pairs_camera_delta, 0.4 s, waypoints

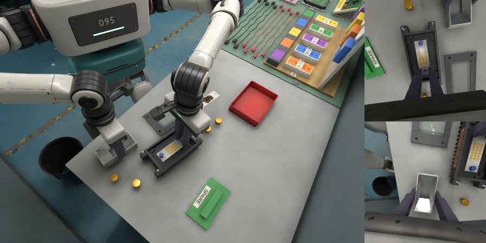R -203 77 626, -7 55 83, 65 66 -38, 55. L 1 54 645, -7 55 83, -66 -66 37, 19. Base. Camera 613, 7 -55 -84

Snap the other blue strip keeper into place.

R: position x=+0 y=+0 z=+0 rotation rx=+0.0 ry=+0.1 rz=+0.0 grip=-4 | L: position x=+1 y=-6 z=-10 | base forward=+0 left=+0 turn_left=+0.0
